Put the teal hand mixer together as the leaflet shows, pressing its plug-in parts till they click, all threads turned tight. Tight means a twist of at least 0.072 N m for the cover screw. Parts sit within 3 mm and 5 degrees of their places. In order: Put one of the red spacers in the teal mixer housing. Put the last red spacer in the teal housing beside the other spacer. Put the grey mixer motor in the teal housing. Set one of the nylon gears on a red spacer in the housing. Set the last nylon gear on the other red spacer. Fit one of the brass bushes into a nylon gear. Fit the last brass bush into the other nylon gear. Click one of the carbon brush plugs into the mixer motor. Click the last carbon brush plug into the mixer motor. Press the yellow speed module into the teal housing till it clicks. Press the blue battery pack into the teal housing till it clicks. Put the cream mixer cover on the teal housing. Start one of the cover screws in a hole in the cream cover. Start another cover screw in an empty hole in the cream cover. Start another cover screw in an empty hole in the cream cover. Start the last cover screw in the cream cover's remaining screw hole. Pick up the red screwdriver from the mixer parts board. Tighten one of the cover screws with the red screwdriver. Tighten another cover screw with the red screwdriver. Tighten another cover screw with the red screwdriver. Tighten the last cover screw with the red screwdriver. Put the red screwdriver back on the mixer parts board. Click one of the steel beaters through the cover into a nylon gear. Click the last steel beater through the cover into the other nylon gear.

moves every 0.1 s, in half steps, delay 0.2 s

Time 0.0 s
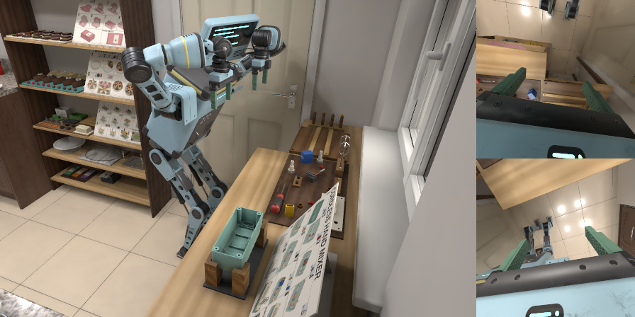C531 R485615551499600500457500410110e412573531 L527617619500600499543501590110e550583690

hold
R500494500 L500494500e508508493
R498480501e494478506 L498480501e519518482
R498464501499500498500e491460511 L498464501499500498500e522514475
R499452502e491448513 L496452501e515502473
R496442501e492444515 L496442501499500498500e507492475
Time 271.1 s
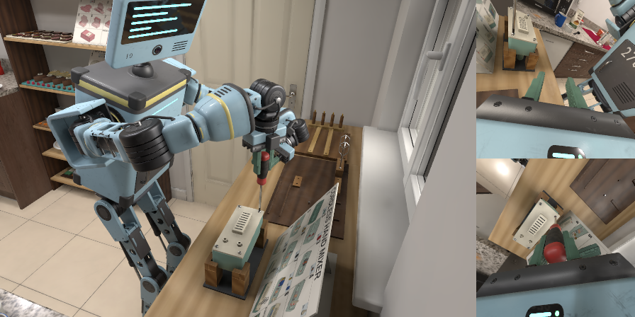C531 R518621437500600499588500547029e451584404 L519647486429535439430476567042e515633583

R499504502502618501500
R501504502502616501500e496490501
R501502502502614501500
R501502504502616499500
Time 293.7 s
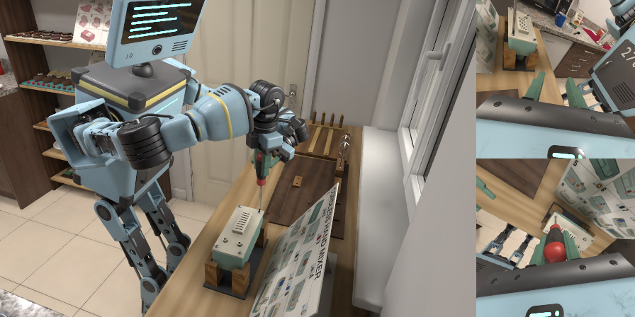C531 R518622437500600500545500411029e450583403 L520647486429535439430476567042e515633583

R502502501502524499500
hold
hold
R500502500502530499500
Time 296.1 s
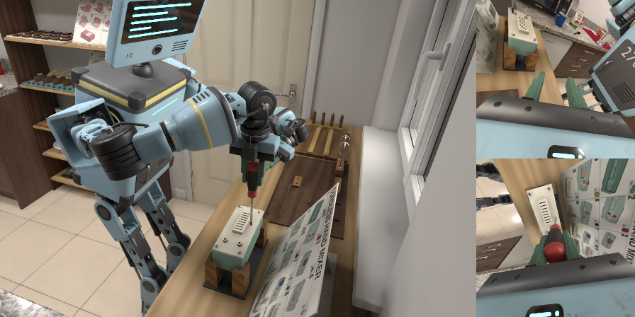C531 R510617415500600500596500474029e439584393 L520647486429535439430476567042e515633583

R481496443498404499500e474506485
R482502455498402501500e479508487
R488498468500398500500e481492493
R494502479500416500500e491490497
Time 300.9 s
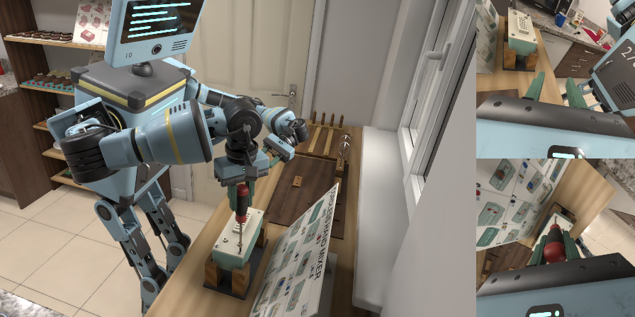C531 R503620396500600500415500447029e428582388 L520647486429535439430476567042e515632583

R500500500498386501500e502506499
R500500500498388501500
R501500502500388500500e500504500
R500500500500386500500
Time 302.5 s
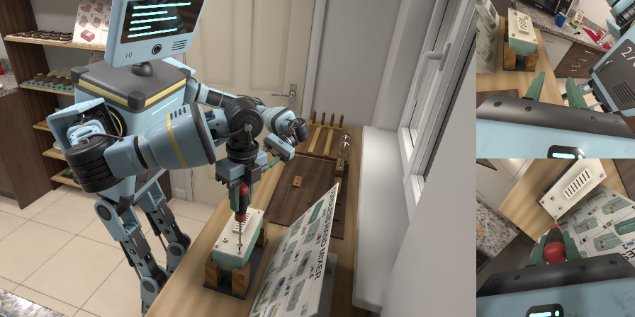C531 R503620396499600500567500574029e430587387 L520647486429535439430476567042e515632583

R500512500500496500500
hold
hold
hold
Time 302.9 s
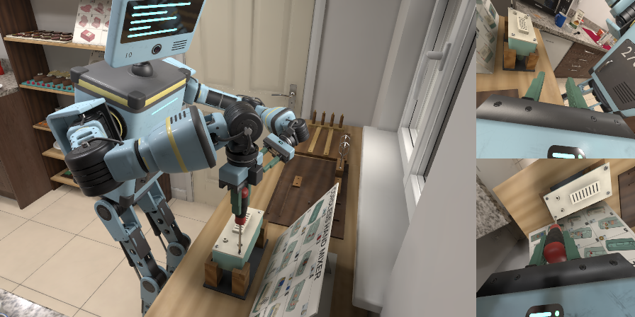C531 R503622396500600500551500586029e429589387 L520647486429535439430476567042e515632583

R499506498500550500500e496494499
R500506500502598499500
R500506500502616501500
R500506500502618501500e500496500
R500506500502618501500
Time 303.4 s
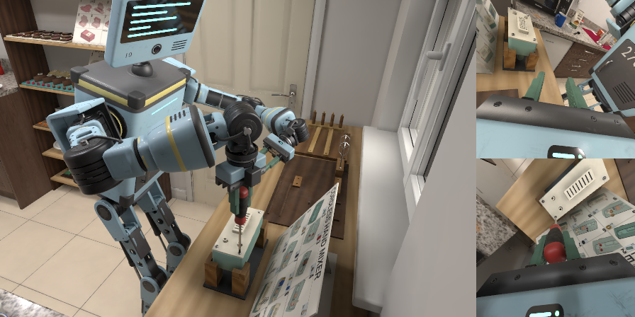C531 R503622396500600500571500571029e429588387 L520647486429535439430476567042e515632583

R501506502502618501500
R501506502502618501500e498494501
R501506502502616499500
R501506502502616499500
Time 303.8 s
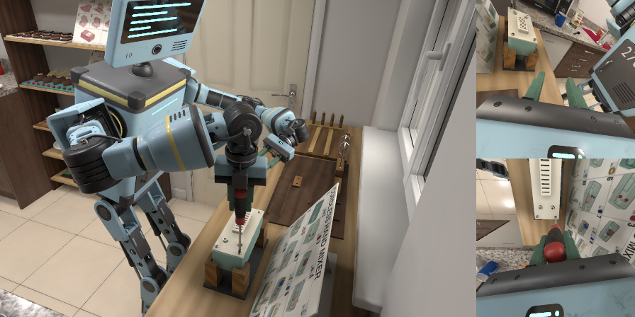C531 R503622396500600500598500480029e429587387 L519647486429535439430476567042e515633583

R502506501502618499500e498494501
R502504499502618499500
R502504499502618499500
R502504499502618499500e494494500
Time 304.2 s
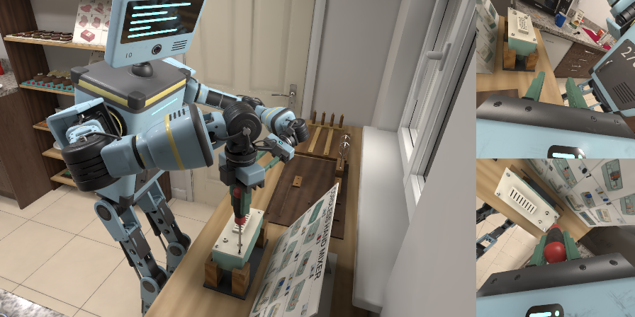C531 R502622396500600500548500412029e428585387 L519647486429535439430476567042e515633583

R502504501502618499500
R502504501502618499500
R502504499500618500500e496492501
R502504499499618498500
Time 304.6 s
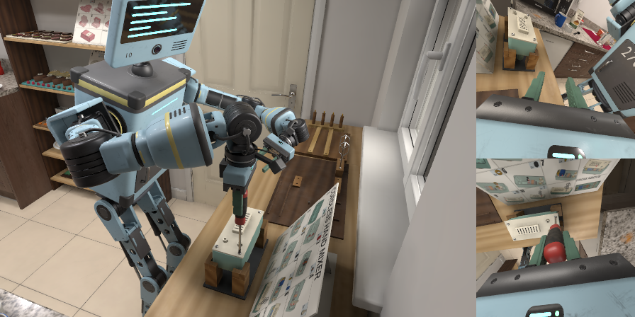C531 R502622396500600500474500404029e428584387 L519647486429535439430476567042e515633583

R502504499499618498500
R502504499499618498500e498494501
R503504497502618499500
R501504498500616500500e499490502
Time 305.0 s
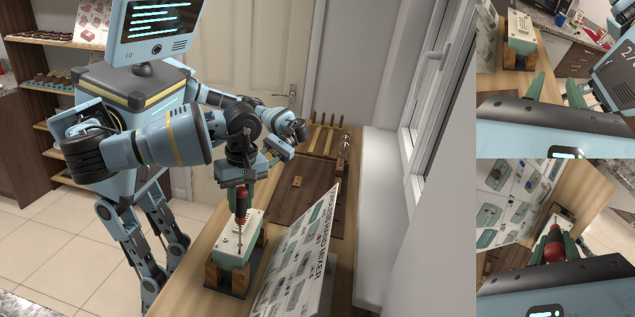C531 R503622396500600500405500468029e428583388 L519647486429535439430476567042e515633583

R502502499500608500500
R502496499
R499488498499496498500
R499486498498440499500e496494501
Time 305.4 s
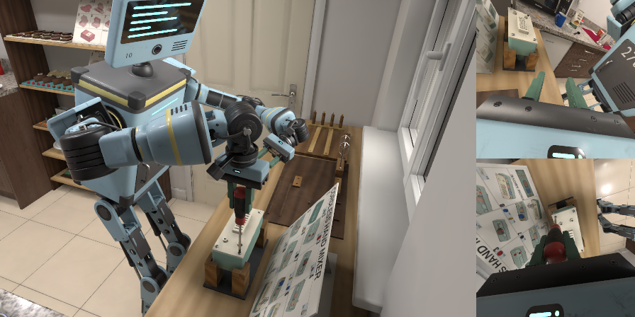C531 R503622396500600500414500551029e427581388 L520647486429535439430476567042e515633583

R500494500498404499500
R501500502500392500500
R500502500500390500500e501508498
R500500500498388501500
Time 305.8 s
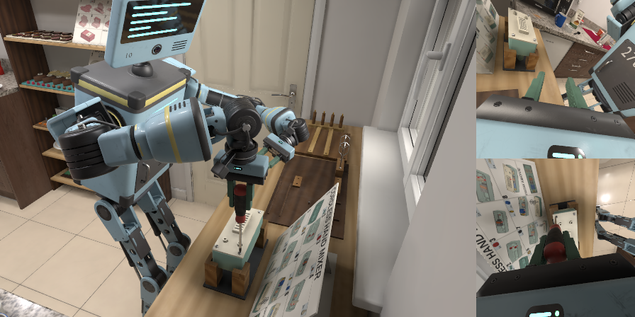C531 R503620396500600499404501528029e427581388 L520647486429535439430476567042e515632583

R500498500498386501500
R500500500498386501500e504508499
R500500500500388500500
R500500500500388500500e502504499
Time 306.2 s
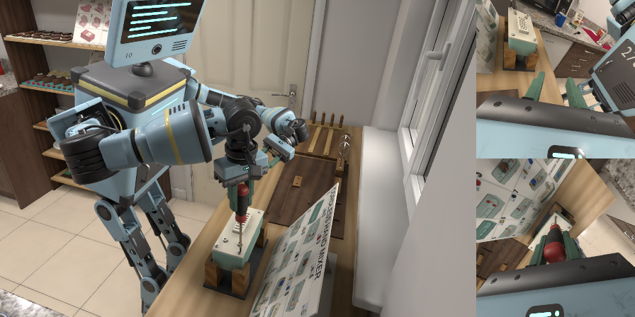C531 R503620396501600500421500438029e428583388 L520647486429535439430476567042e515632583

R500500500498386501500
R500500500498386501500
R500502500500386500500e502504499
R500500500500388500500
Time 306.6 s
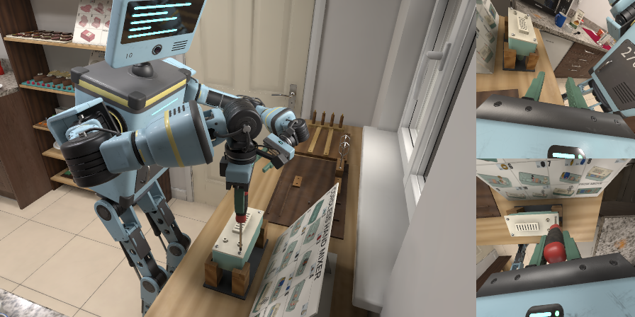C531 R503620396500600500495500400029e428584387 L520647486429535439430476567042e515633583

R500498500498388499500
R500500500498386499500e502504499
R500502500498388501500
R500500500500388500500
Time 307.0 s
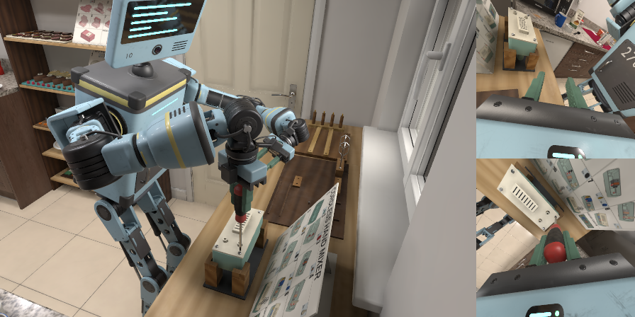C531 R503620396500600500572500431029e429586387 L520647486429535439430476567042e515633583

R500500500500386500500e502504499
R500500500500386500500
R500498500498386501500
R500500500498386499500e502502499
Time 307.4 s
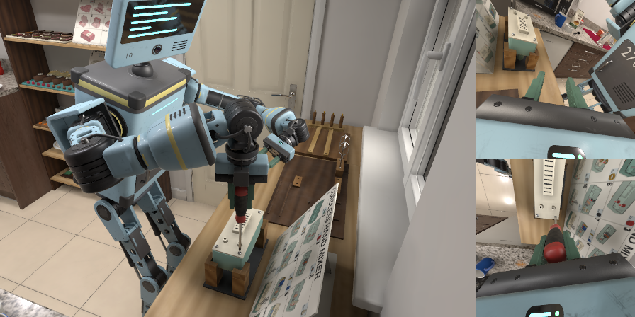C531 R503620396500600501600500498029e429587387 L520647486429535439430476567042e515633583

R500502500499396498500
R498508501500436500500
R500514500500476500500
R500512500
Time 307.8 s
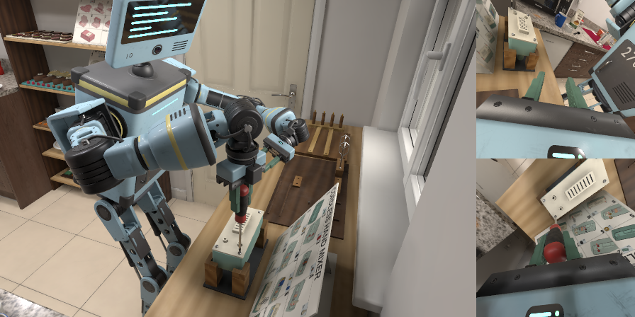C531 R503620396500600500560500580029e429588387 L520647486429535439430476567042e515633583

hold
hold
hold
R500506500501550502500
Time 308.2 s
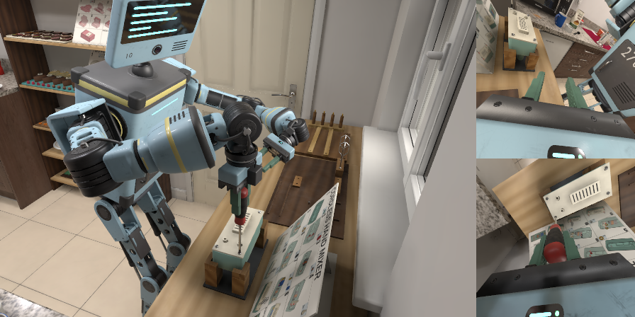C531 R503622396500600500551500586029e429589387 L520647486429535439430476567042e515633583

R500506500501598502500e501494502
R500506500501614502500
R500506500502616501500
R500506500502618501500e498494501
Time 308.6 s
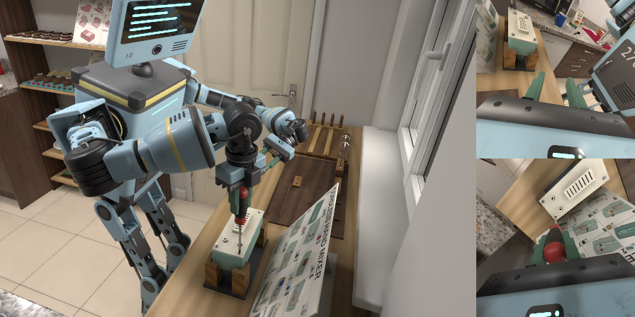C531 R503622396500600500571500570029e429588387 L520647486429535439430476567042e515633583

R500506500502618501500
R501506502502616501500
R501506502502618501500e500496500
R501506502502618499500
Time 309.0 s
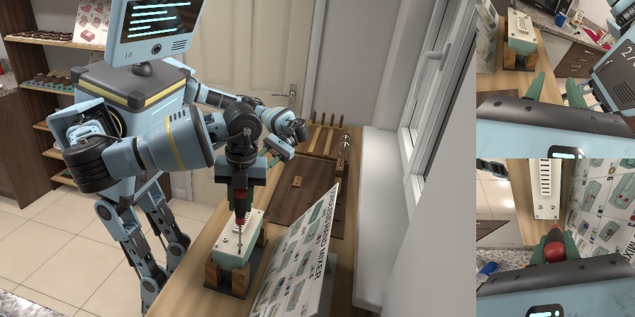C531 R503622396500600500600500491029e429587387 L519647486429535439430476567042e515632583

R502506501502616499500
R502504499502618499500e498494501
R502504499502618499500
R502504499502618499500e494494500
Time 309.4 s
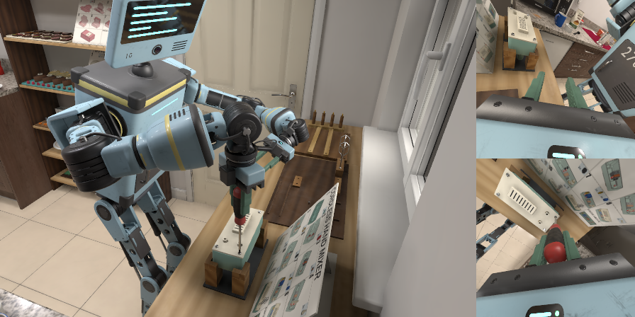C531 R502622396500600500548500412029e428586387 L519647486429535439430476567042e515633583

R502504499501618498500
R502504501501616498500
R502504499501616498500e496492499
R504504499500616500500
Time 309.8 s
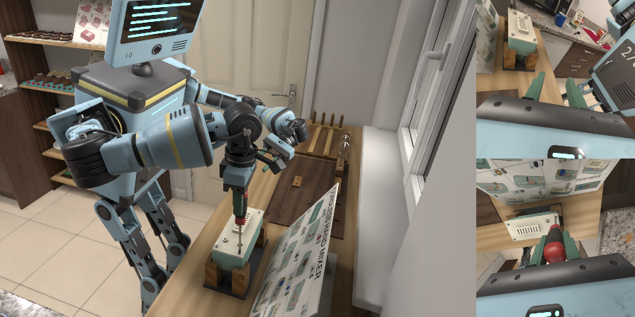C531 R502622396500600500463500407029e428585387 L519647486429535439430476567042e515633583

R504504499500618500500
R502504499499618498500e496490501
R501504498499618498500
R501504498499616498500
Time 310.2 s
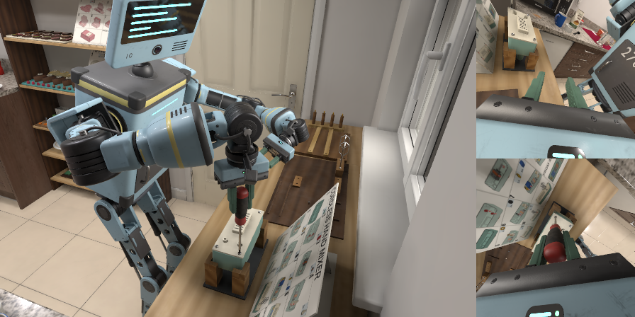C531 R503622396499600500405499469029e428583388 L519647486429535439430476567042e515633583

R501502498500606500500e499490502
R501496498
R502488499498496499500
R500486500498442499500
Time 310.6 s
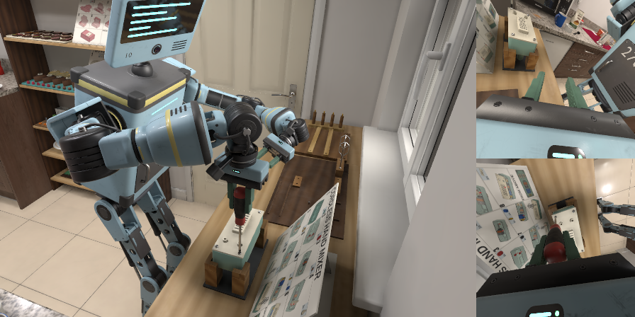C531 R503622396500600500414500551029e427581388 L519647486429535439430476567042e515633583

R498492501498404499500
R500500500500390500500
R500500500500388500500e502502499
R500500500498386501500
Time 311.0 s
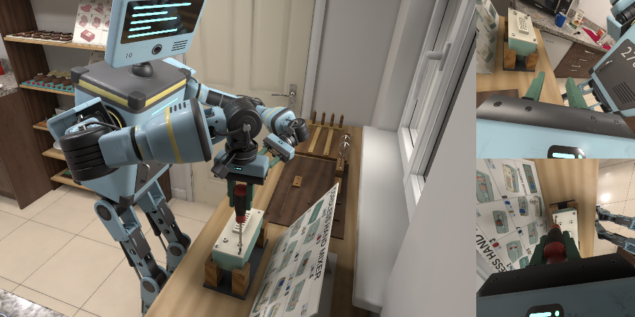C531 R503620396501600499402501519029e427581388 L520647486429535439430476567042e515633583

R500500500498386501500
R500502500500386500500
R500500500500386500500e502504499
R500500500498388501500
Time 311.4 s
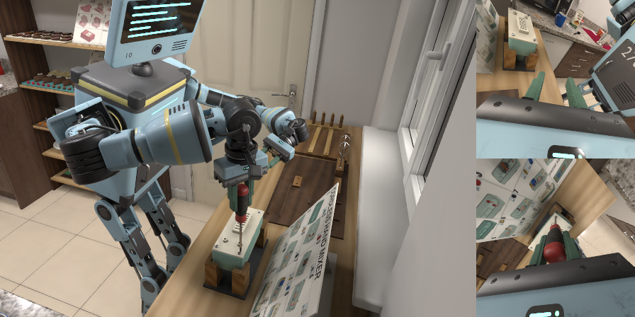C531 R503620396501600500415500447029e428583388 L520647486429535439430476567042e515632583

R501498502498388501500
R500502500498388501500e502506499
R500500500500386500500
R500500500500386500500
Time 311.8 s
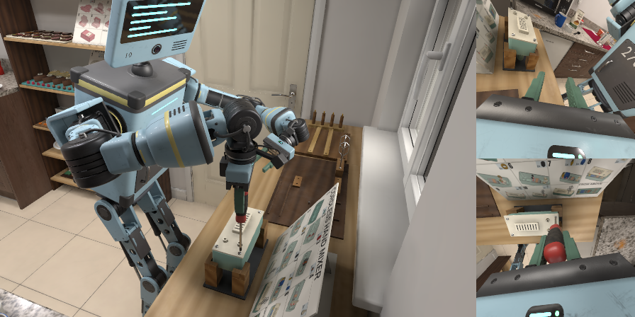C531 R503620396500600500495500400029e428585387 L520647486429535439430476567042e515632583

R500500500498386501500e500504500
R500500500498386499500
R500498500500388500500
R500500500500388500500e500502500
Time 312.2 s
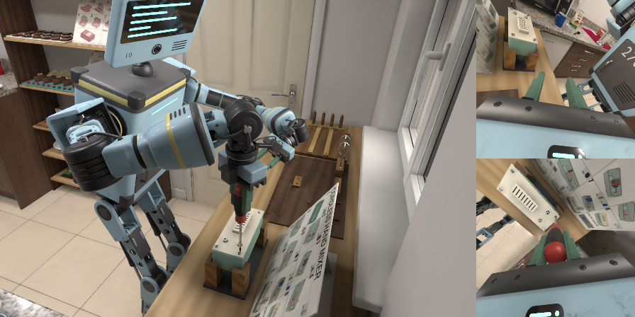C531 R503620396500600500572501431029e429586387 L520647486429535439430476567042e515633583

R500500500500386500500
R500500500498386499500
R500500500498386499500
R499500498498386501500e500502500
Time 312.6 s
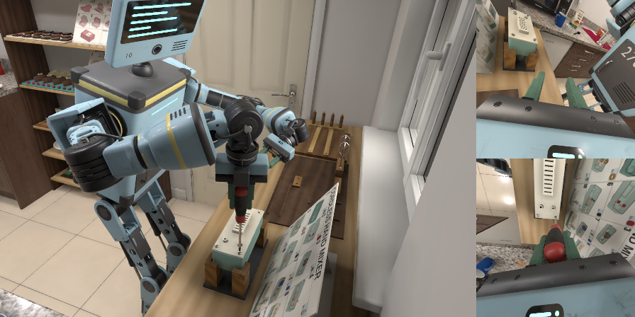C531 R503620396499600501600501509029e429587387 L520647486429535439430476567042e515633583

R500502500500396500500
R500508500500436500500
R500516500500476500500
R500512500
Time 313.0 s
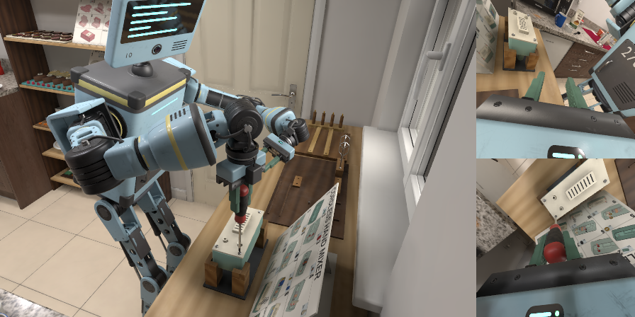C531 R503620396500600500560500580029e430588387 L520647486429535439430476567042e515632583

hold
hold
hold
R500506500501550502500
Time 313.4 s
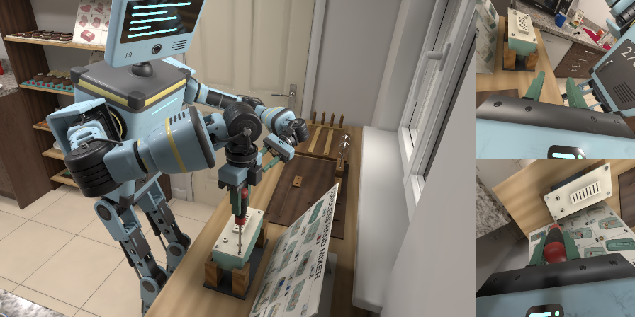C531 R503622396500600500551500586029e429589387 L519647486429535439430476567042e515632583

R500506500501598502500e498494501
R500506500501616502500
R500506500502618501500
R500506500502618501500e498494501
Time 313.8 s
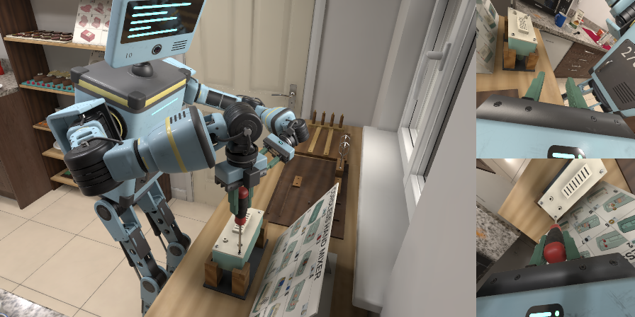C531 R503622396500600500584500554029e429588387 L519647486429535439430476567042e515633583

R500506500502618501500
R501506502502618499500
R501506502502618499500e498498499
R501506502502618499500
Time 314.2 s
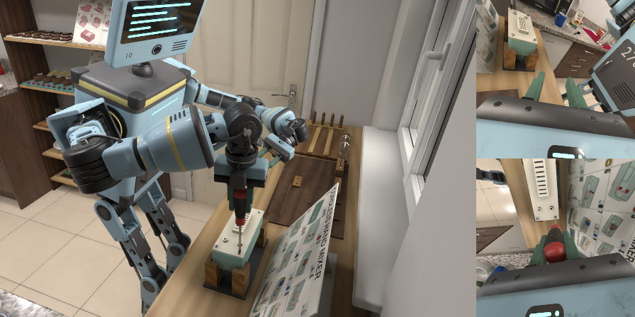C531 R503622396500600500595500470029e429587387 L519647486429535439430476567042e515633583

R502506501502618499500e494494500
R502504501502618499500
R502504499502616499500
R502504499502616499500e494494500
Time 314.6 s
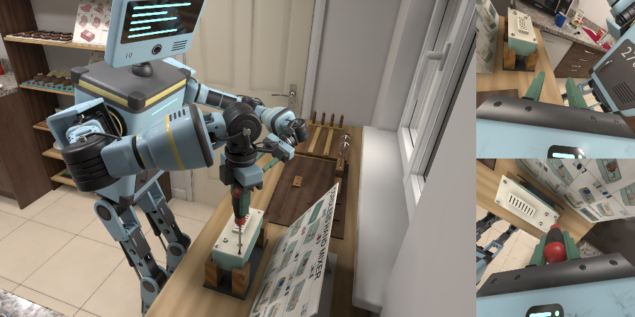C531 R502622396500600500538500407029e428586387 L519647486429535439430476567042e515633583

R502504499502618499500
R502504501502618499500
R502504501500618500500e496492501
R502504499499618498500
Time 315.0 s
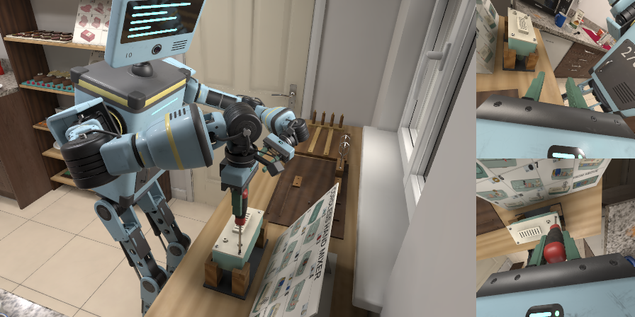C531 R502622396500600500454500411029e428585387 L519647486429535439430476567042e515633583

R502504499501620498500
R502504499501618498500e498492501
R504504499500618500500
R504504499500618500500
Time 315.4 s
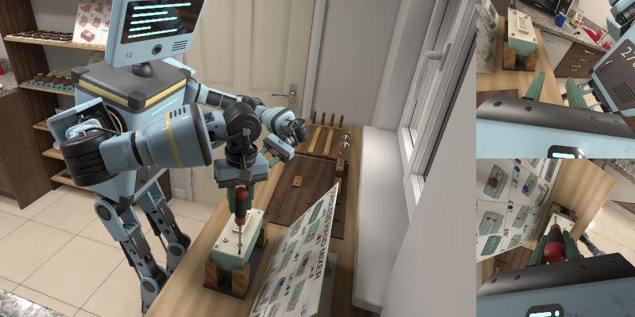C531 R502622396500600500402500479029e427584387 L519647486429535439430476567042e515633583

R501502498499606498500e498492501
R499496498
R499488498499498498500
R502486499498442499500
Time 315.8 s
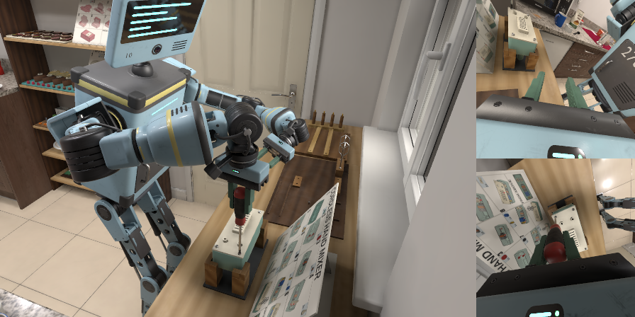C531 R503622396500600500416500555029e427582388 L520647486429535439430476567042e515633583

R502494501498404501500
R500500500498390501500e504506499
R500500500500388500500
R498500501500386500500
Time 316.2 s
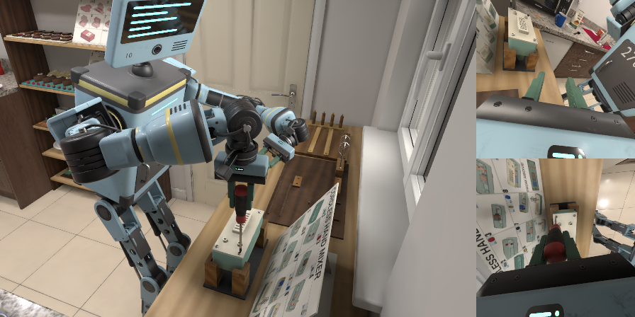C531 R503620396500600499400500509029e428582388 L520647486429535439430476567042e515633583

R498500501500386500500e502502499
R500500500498388501500
R500500500498386501500
R500500500498386501500
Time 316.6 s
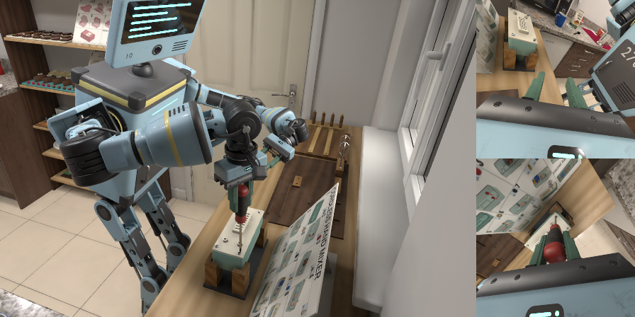C531 R503620396501600500428501431029e428583387 L520647486429535439430476567042e515633583

R500500500500388500500e502506499
R500500500500388500500
R500500500498386501500e500504500
R500502500498386501500
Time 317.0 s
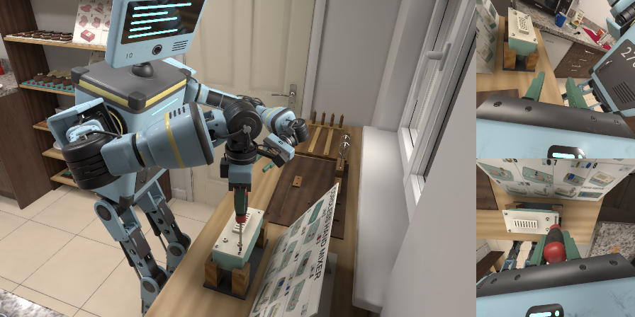C531 R503620396500600501505501400029e428585387 L520647486429535439430476567042e515633583

R500500500500386500500e500502500
R500500500500386500500
R500498500499388498500
R500500500498388499500e502504499
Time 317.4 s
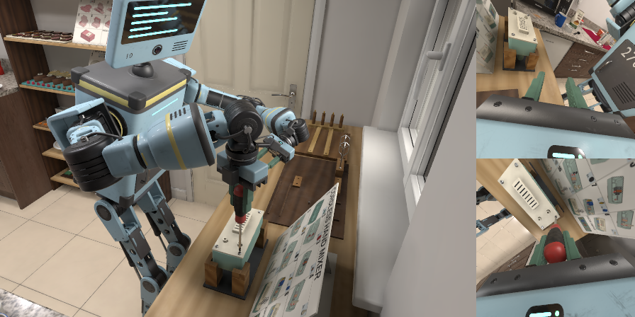C531 R503620396499600501579501439029e429586387 L520647486429535439430476567042e515633583

R500500500498386501500
R500500500498386501500
R499502498500388500500e502502499
R500498500500388500500
